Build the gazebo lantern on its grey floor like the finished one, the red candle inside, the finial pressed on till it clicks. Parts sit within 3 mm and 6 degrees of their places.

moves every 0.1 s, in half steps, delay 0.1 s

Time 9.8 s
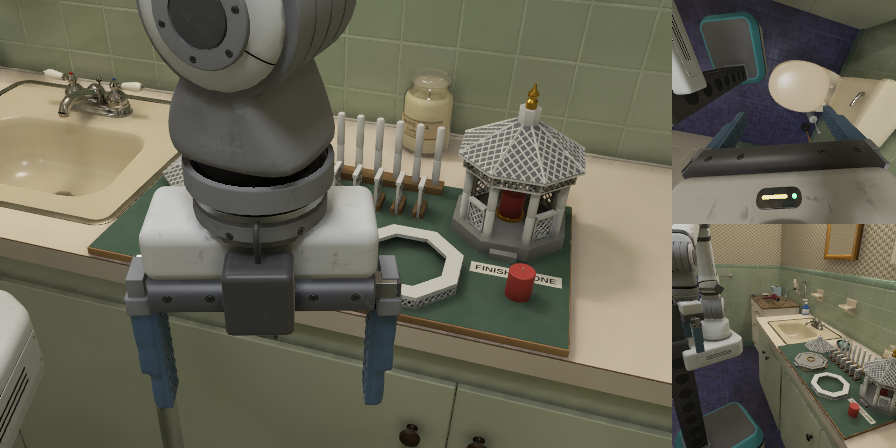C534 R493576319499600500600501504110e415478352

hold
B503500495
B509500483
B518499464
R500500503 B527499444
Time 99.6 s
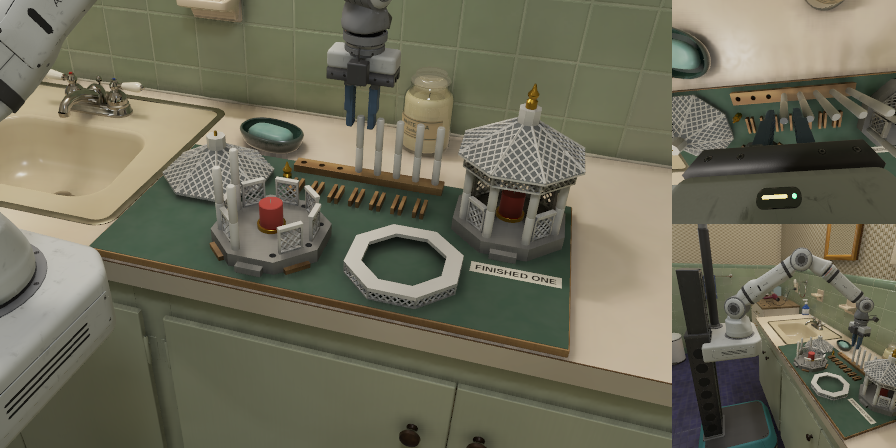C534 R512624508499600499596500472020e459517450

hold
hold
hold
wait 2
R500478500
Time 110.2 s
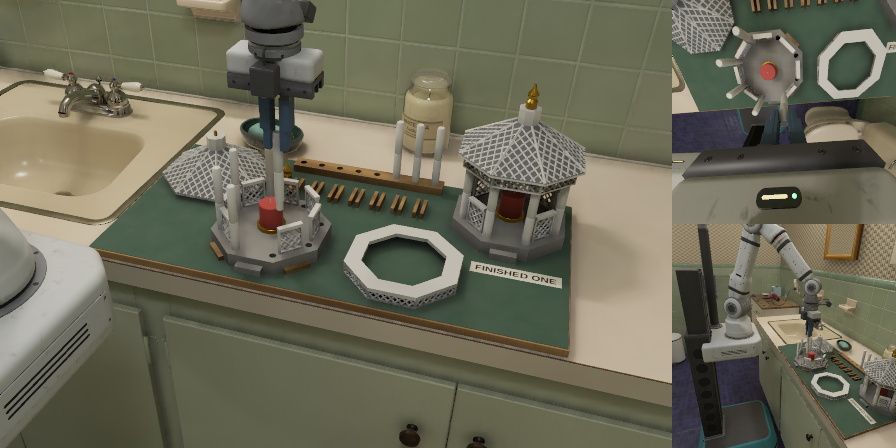C534 R481603445500600500596500472012e426479407

R495512490
R501506498
hold
hold
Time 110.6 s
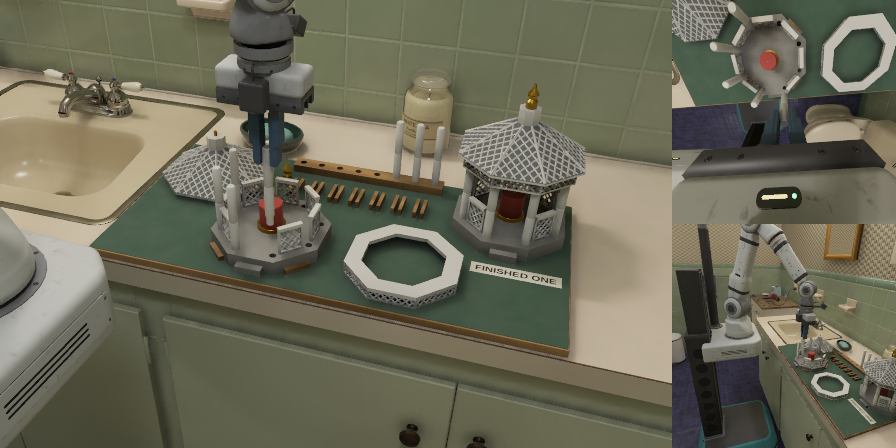C534 R480605443499600500596501472012e426479407

hold
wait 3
R500504500
R502512501
R500530500
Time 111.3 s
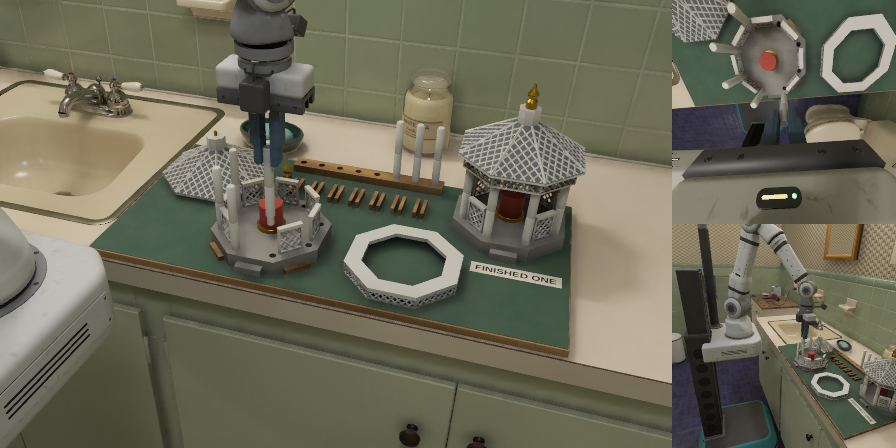C534 R480606443500600500596500472012e427480408

R500544500
R500552500
R500550500
R500536500
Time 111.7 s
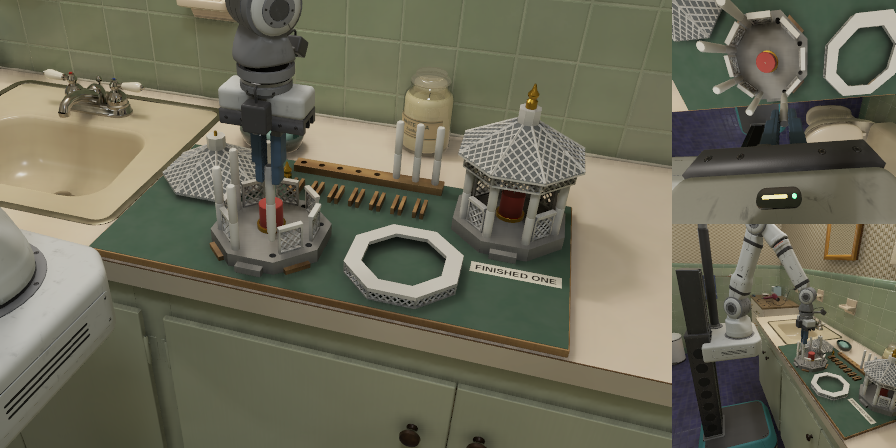C534 R480615443499600500596501472012e434483412

R500522500
R500516500
R500516500
R500518500
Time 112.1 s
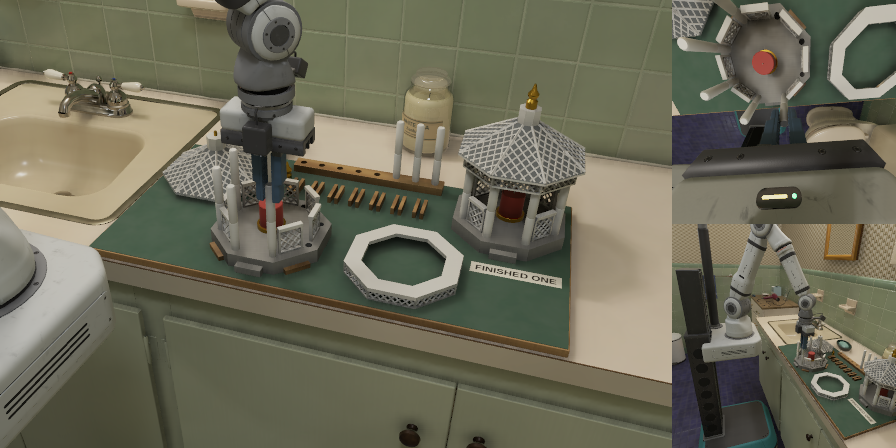C534 R480620443499600500596500472012e437484414

R500516500
R500510500
hold
hold
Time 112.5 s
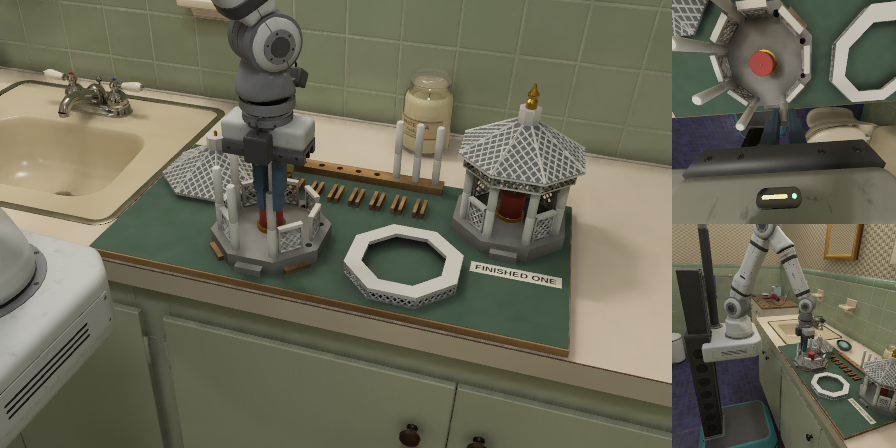C534 R480623443500600500596500472012e439485415

R500502500500500500514
hold
hold
hold
hold
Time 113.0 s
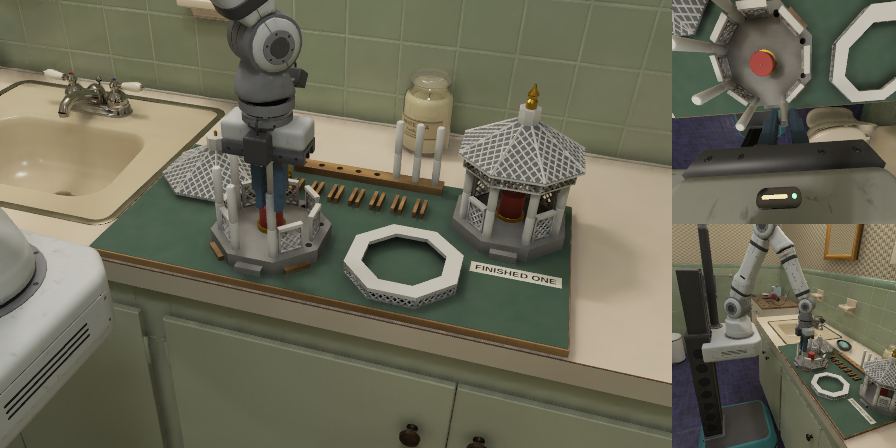C534 R480623443500600500596500472025e439485415

hold
R498486499
R498462499
R503448503
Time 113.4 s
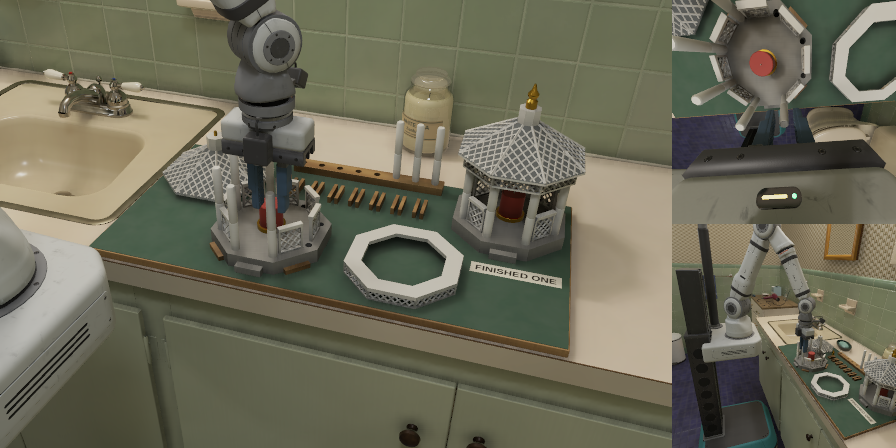C534 R480621443499600500596500472026e436484414

R510448512
R526458532
R545466556
R561476575
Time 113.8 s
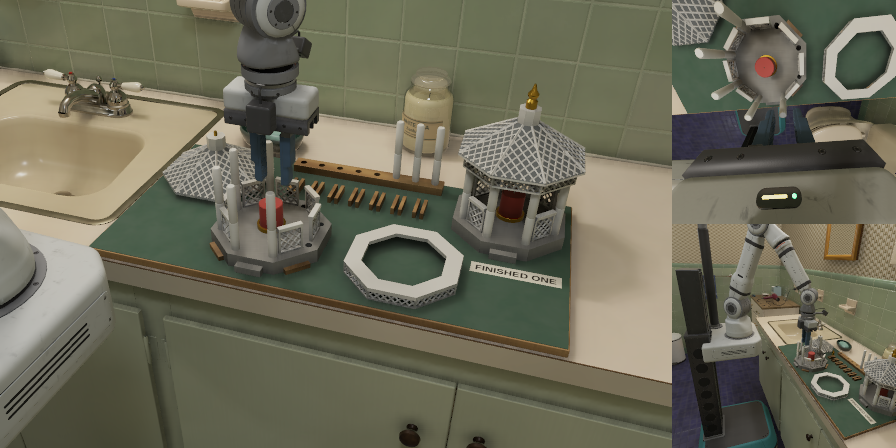C534 R484611447500600500596500472026e434483413

R568484584
R570492587
R570496587
R570498587
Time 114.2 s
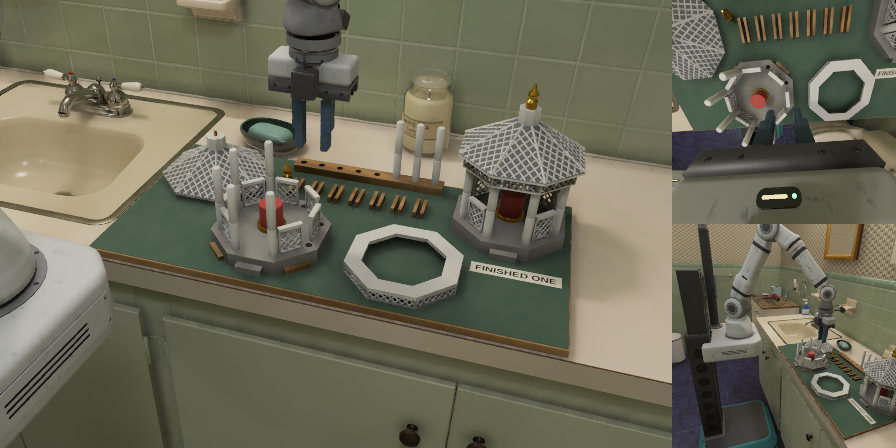C534 R498608465499600499596500472026e443490423

R570502587
R570504587
R570508587
R570510587
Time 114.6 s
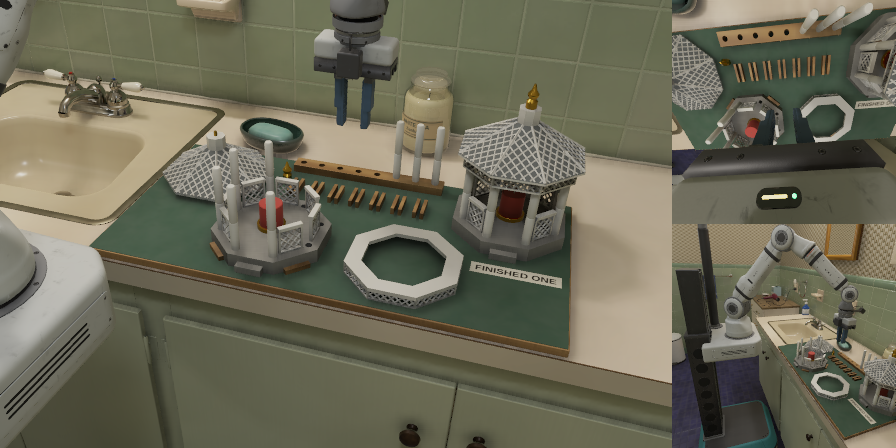C534 R512608483499600499596500472026e454501434

R568514586
R562520578
R553526563
R535524541
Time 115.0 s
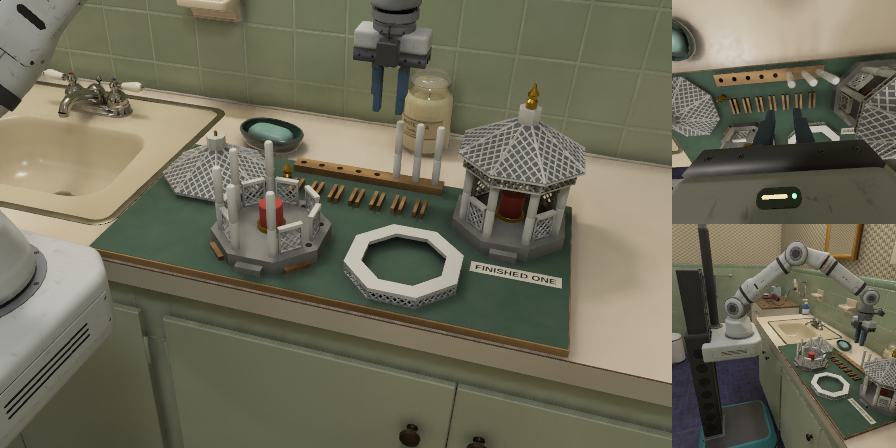C534 R525612500499600499596500472026e463516445

R516520519
R504512506
R500504500
hold
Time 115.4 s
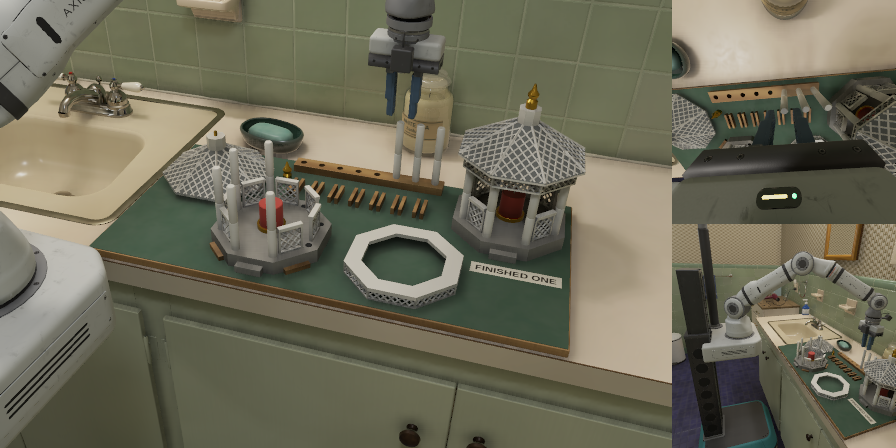C534 R529616504500600499596500472026e465520447

hold
hold
hold
R500518500
R500534500
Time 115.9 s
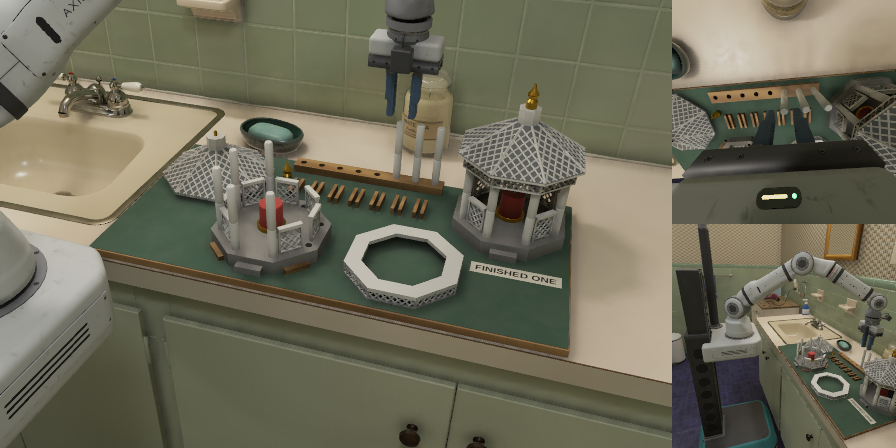C534 R529617504500600500596500472026e465520447

R500542500
R500534500500500500475
R499522497
hold
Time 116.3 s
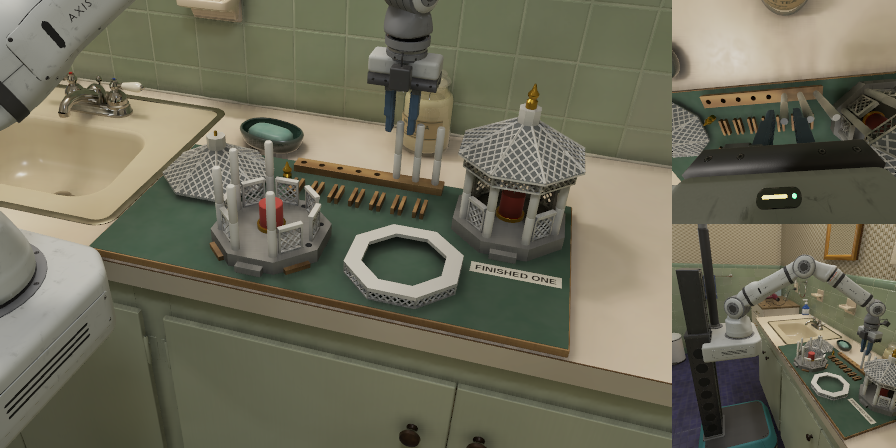C534 R529624504500600499596500472025e467523448

R500502500
hold
hold
hold
hold
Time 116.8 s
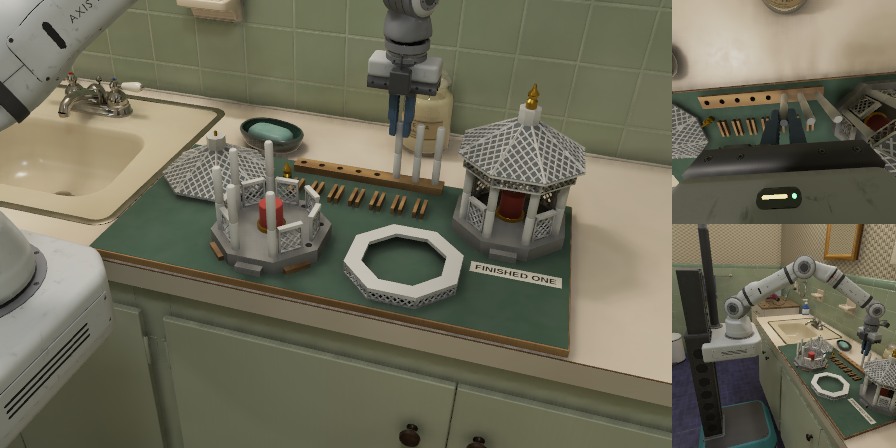C534 R529624504500600500596500472012e467524448

hold
R500478500
R499456497
R491444486
R480446469
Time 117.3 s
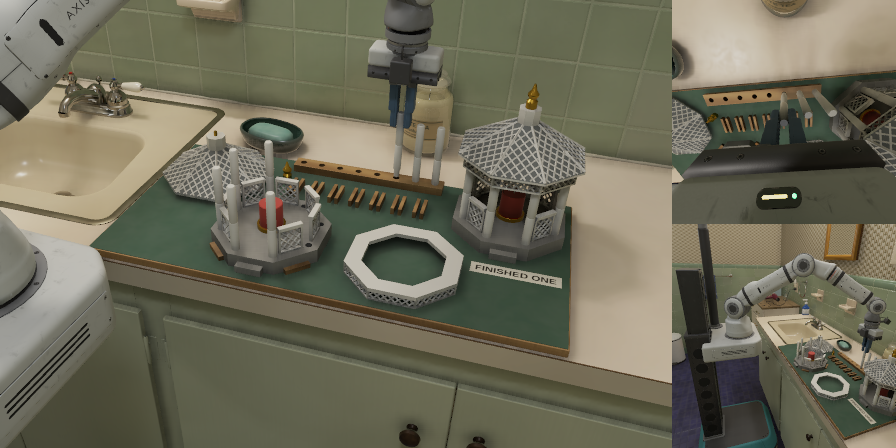C534 R528617503500600500596500472012e465519446

R464450448
R451454427
R443460414
R440466411
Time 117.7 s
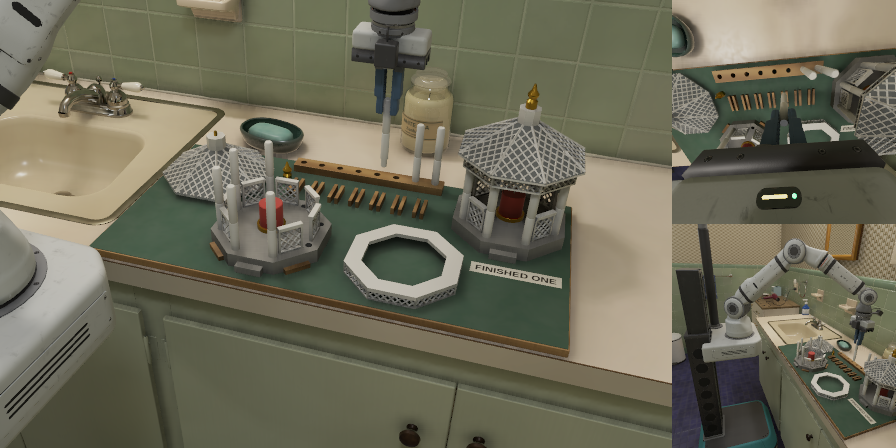C534 R519608489500600500596500472012e457504436

R440474411
R438478410
R438482410
R438484410
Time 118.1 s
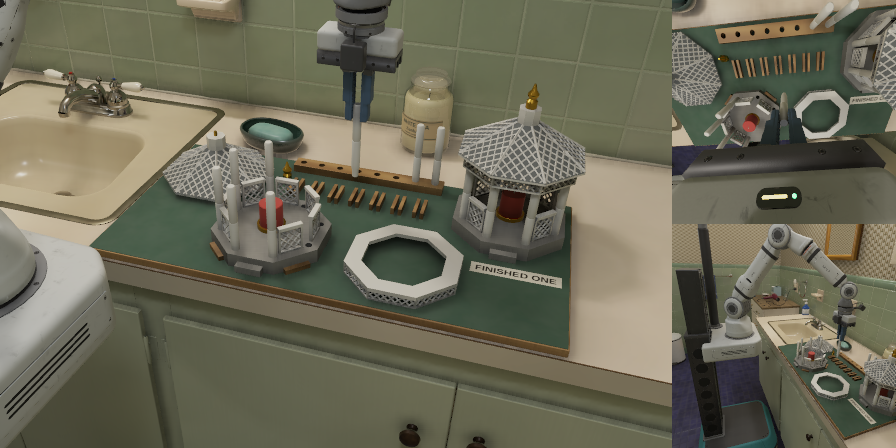C534 R506603470500600500596500472012e446491424

R440490411
R441496413
R452508430
R467514451
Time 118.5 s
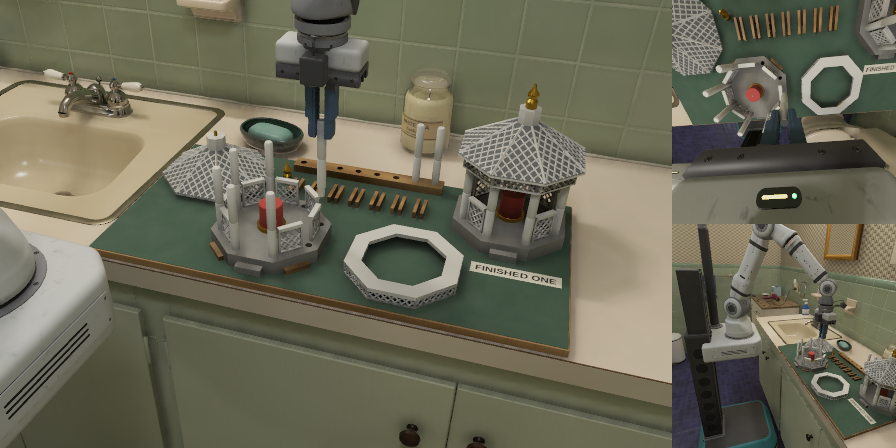C534 R496602455500600500596500472012e438485415

R484516475
R495514492
hold
hold
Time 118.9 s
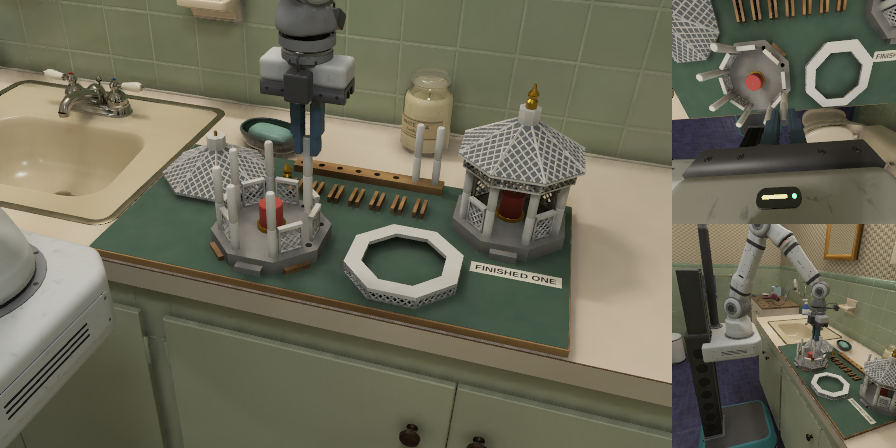C534 R493605450500600500596500472012e436483413

hold
hold
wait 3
R501504498
R501512496
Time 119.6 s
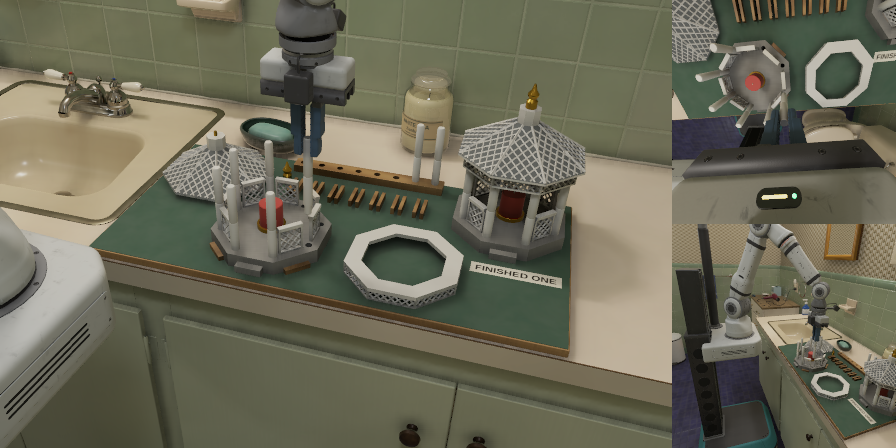C534 R493605450500600500596500472012e436483413

R501530496
R501544498
R500552500
R500550500
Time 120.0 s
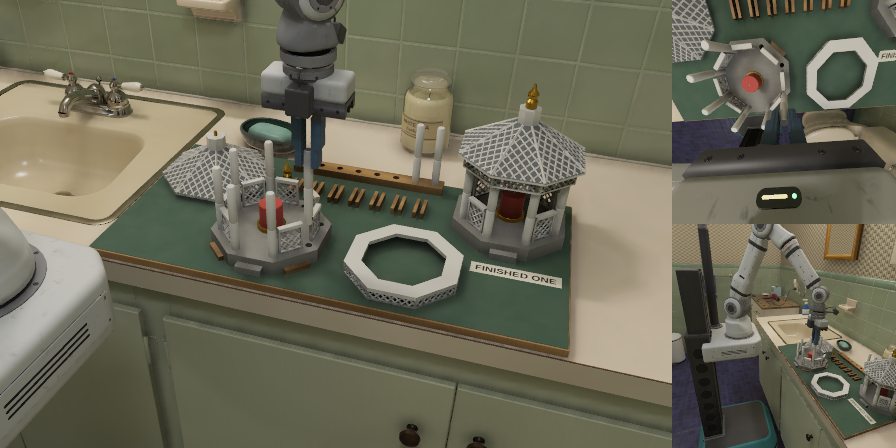C534 R493612449499600500596500472012e440486416

R500536500
R500522500
R500516500
R498516499
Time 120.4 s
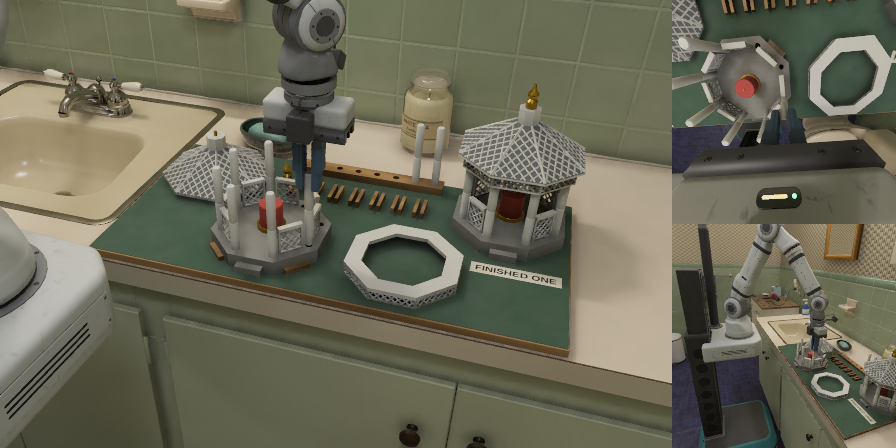C534 R493619449499600500596500472012e444488418

R500518500
R500516500
R500510500
hold
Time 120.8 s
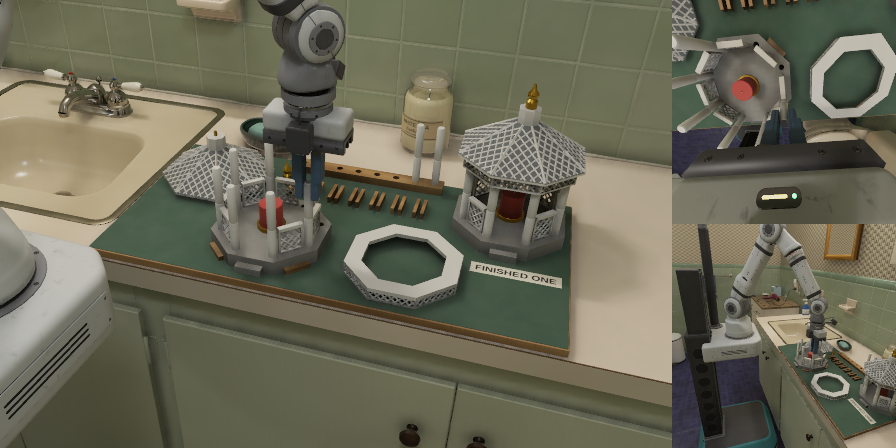C534 R493623449499600500596500472012e446489419

hold
R500502500500500500514
hold
hold
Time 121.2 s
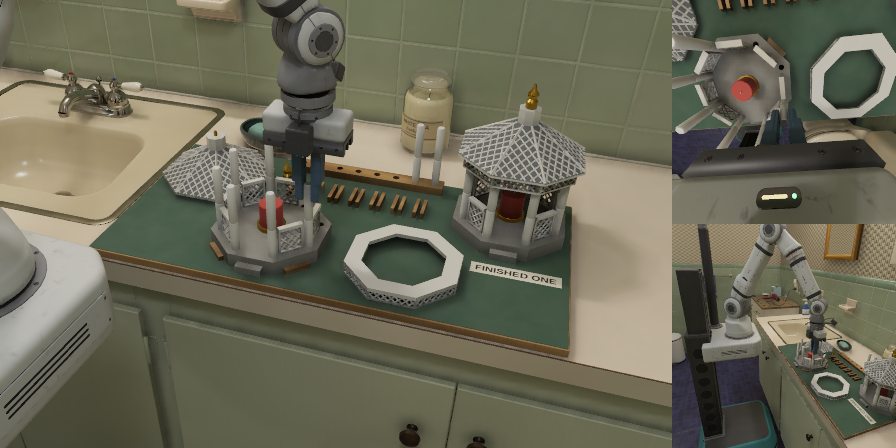C534 R493623449500600500596500472012e446489419

hold
hold
hold
R500486500
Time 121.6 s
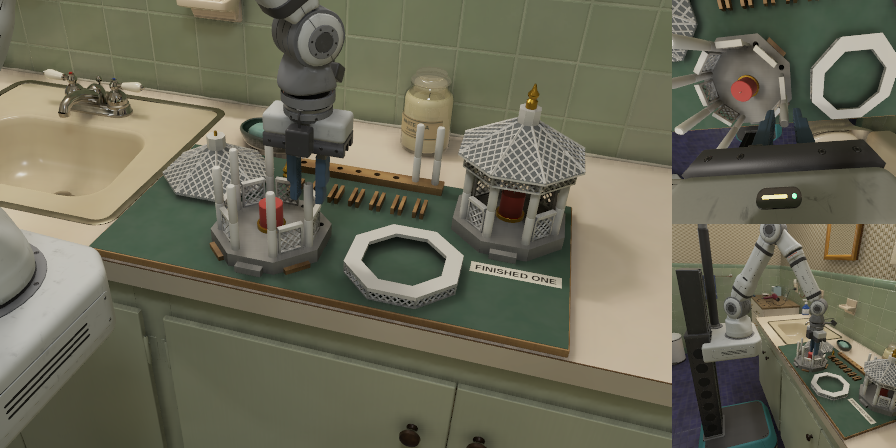C534 R493623449500600500596500472026e446490419

R500462500
R505446504
R510446512
R526456532
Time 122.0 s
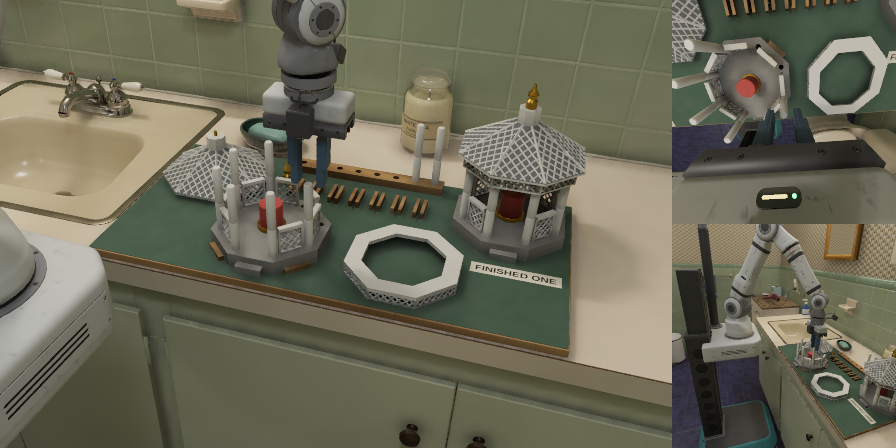C534 R494614450500600500596500472026e441486416

R549464557
R565476576
R573486584
R572494586
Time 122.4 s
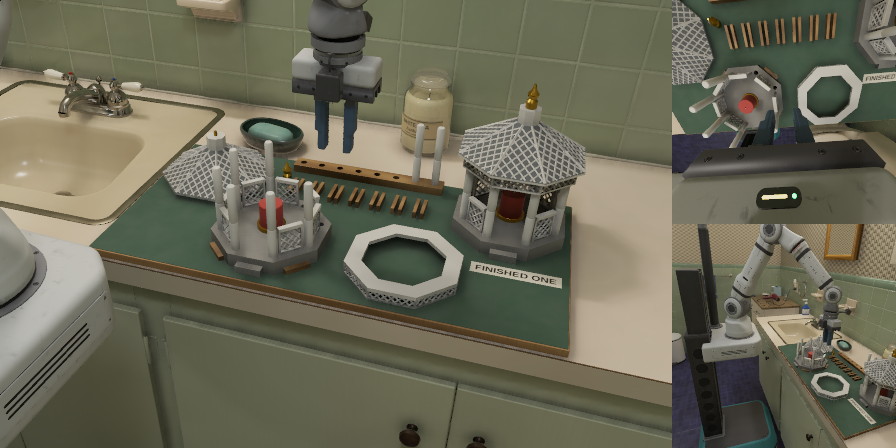C534 R506608465499600499596500472026e447491423

R572498586
R574502586
R574506586
R574510586
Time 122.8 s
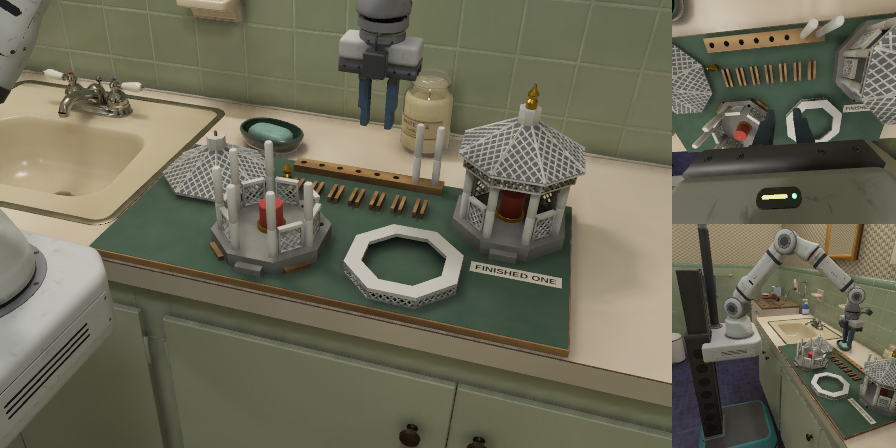C534 R521608483499600499596500472026e458503433

R573514584
R567520577
R555526564
R537526544
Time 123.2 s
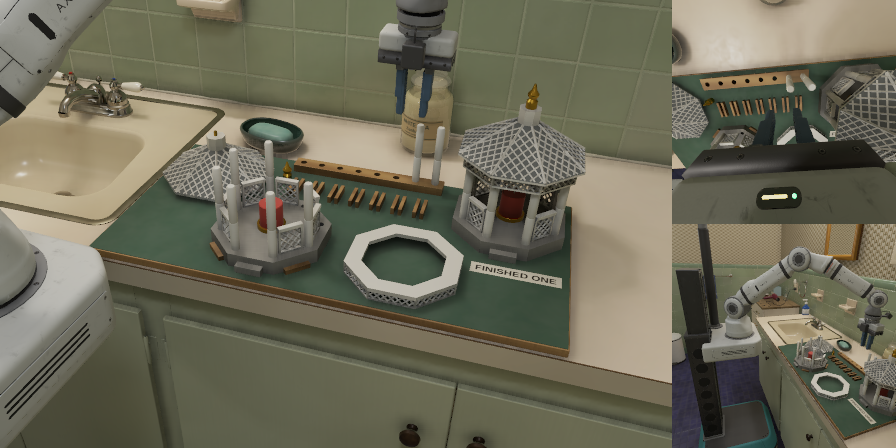C534 R534612499499600499596500472026e468520444

R520522521
R507512505
hold
hold
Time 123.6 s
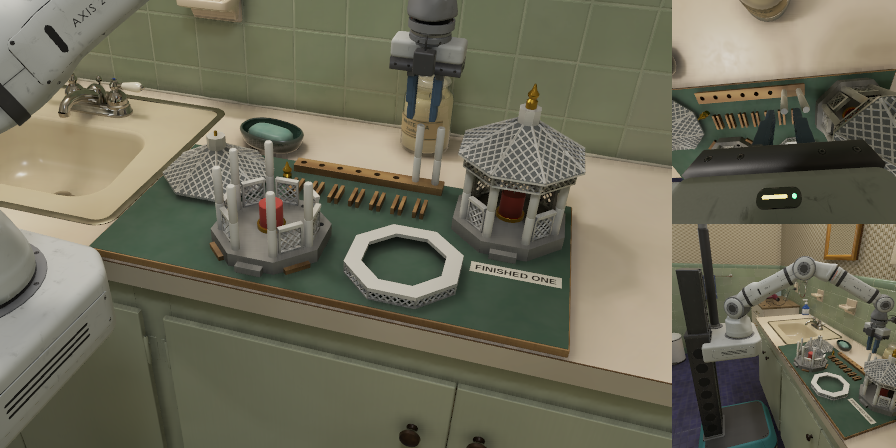C534 R537616501500600499596500472026e470525446

hold
R500500500
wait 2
R500516500
R500534500
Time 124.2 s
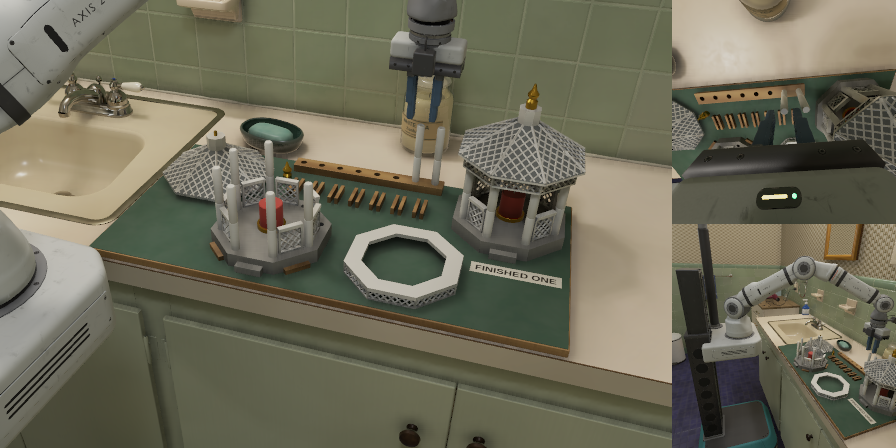C534 R537617501500600500596500472026e470525446

R500542500
R500536500500500500475
R500522500
hold
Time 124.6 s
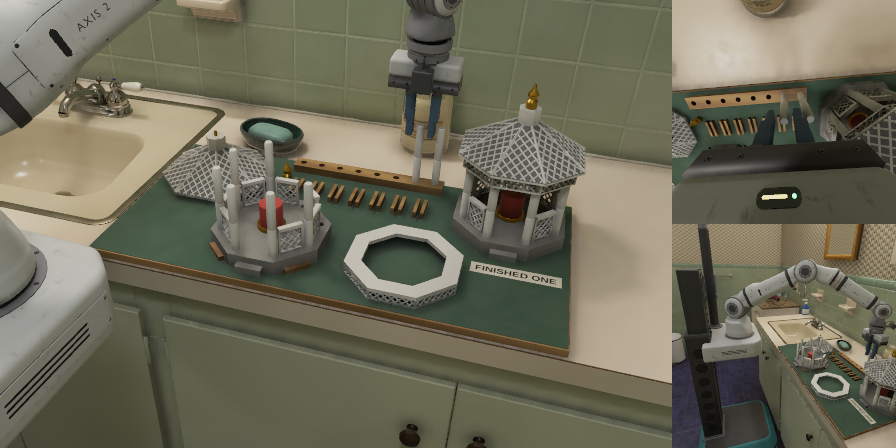C534 R537624501500600500596500472026e471528447

R500502500
hold
hold
hold
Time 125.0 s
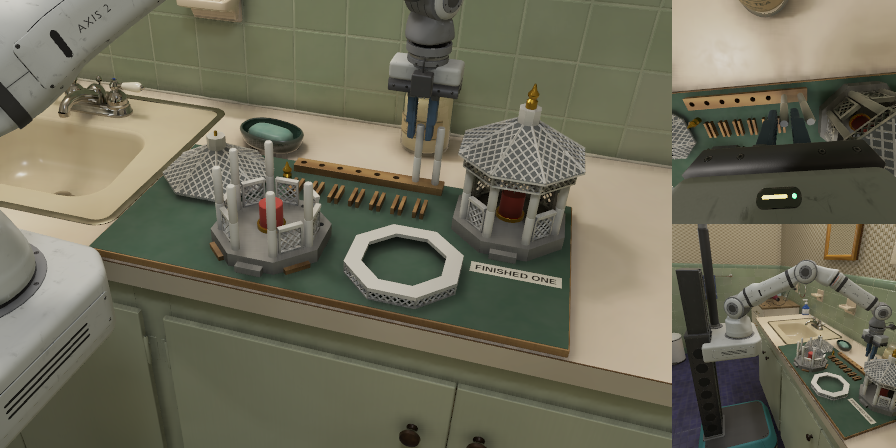C534 R537624502500600500596500472013e471528447

hold
hold
hold
hold
R501478498
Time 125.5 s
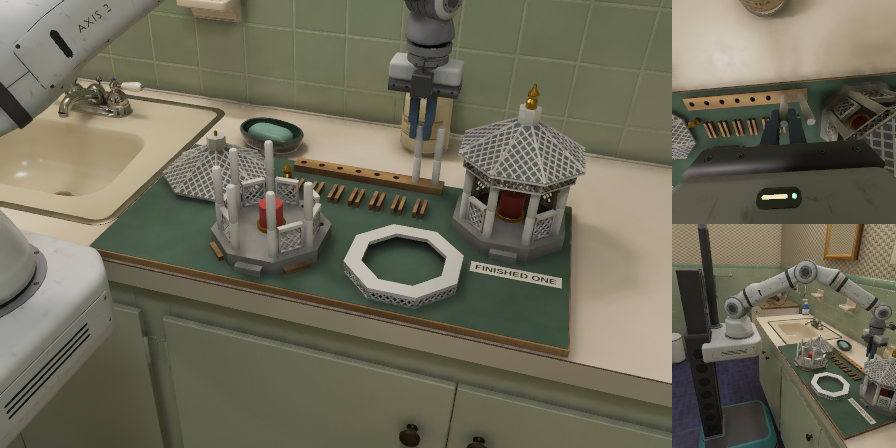C534 R537624502500600500596500472012e471528447

R497456497
R487440489
R473442475
R451446453
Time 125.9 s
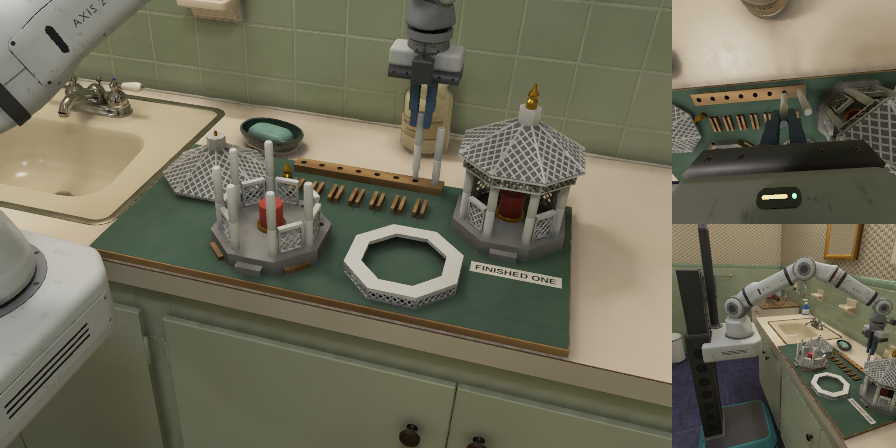C534 R535616500500600500596500472012e468520444

R434450438
R422456429
R419464426
R420474424
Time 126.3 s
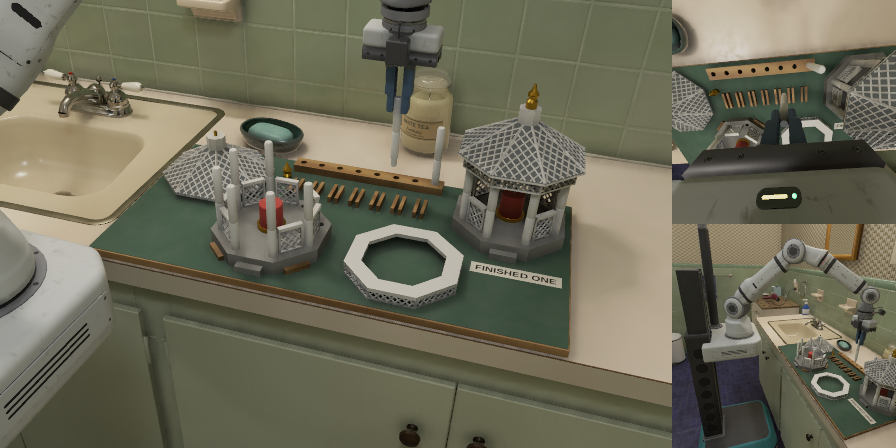C534 R522606487500600500596500472012e456502434

R418478423
R418484423
R421492427
R435504441
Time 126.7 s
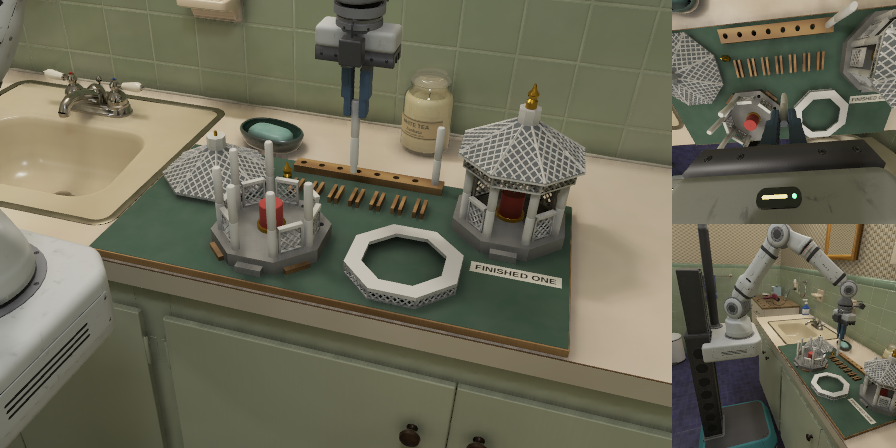C534 R505602471500600500596500472012e443489423

R454514457
R478518479
R495514492
R501508498
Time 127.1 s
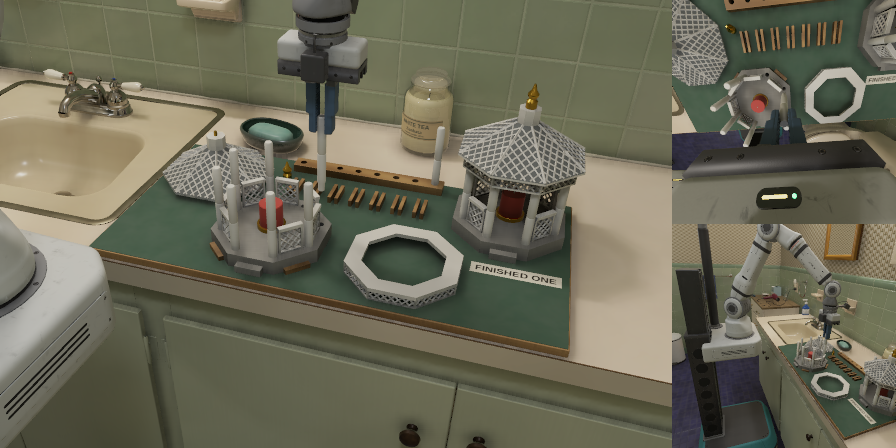C534 R497604464500600500596500472012e440487420

hold
hold
hold
hold
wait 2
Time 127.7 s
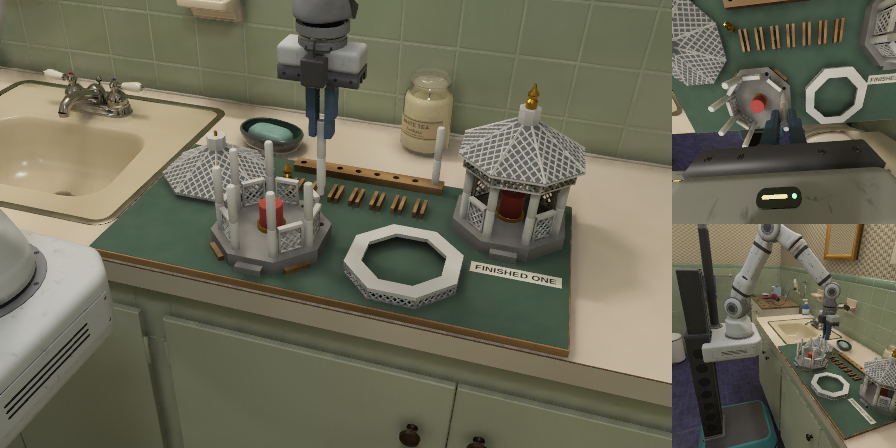C534 R497605463500600500596500472012e440487420

R500504500
R500512500
R498528499
R500544500
R500552500
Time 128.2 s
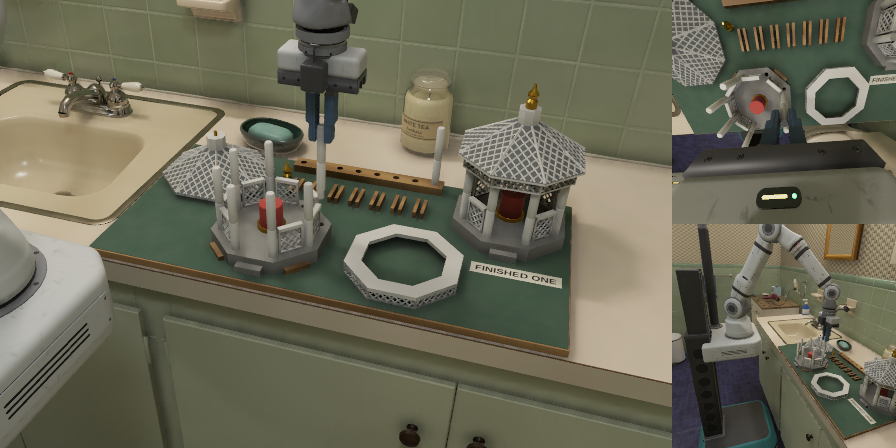C534 R497609463500600500596500472012e443489422

R500550500
R500536500
R500522500
R500516500
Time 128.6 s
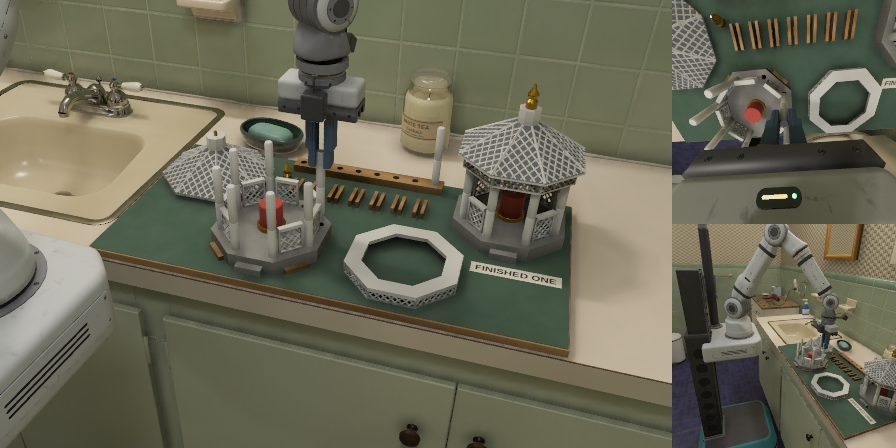C534 R497618464500600500596500472012e447492425

R498518499
R500518500
R500516500
hold
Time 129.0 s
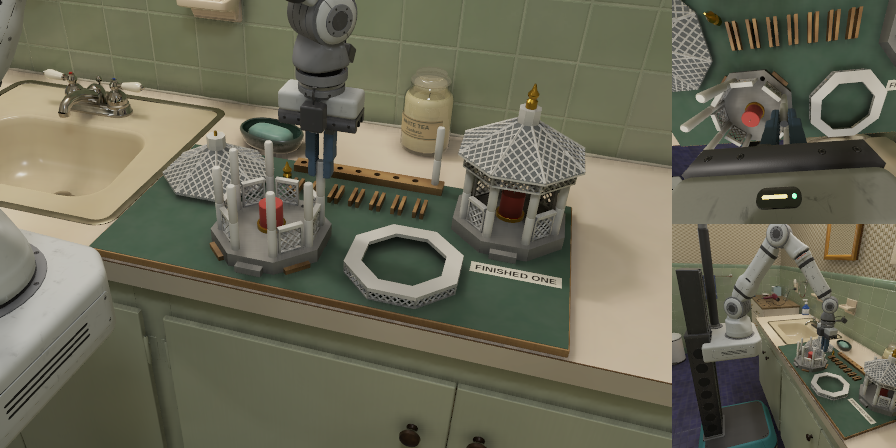C534 R497622464500600500596500472012e448493426

hold
hold
R500502500500500500514
hold
hold
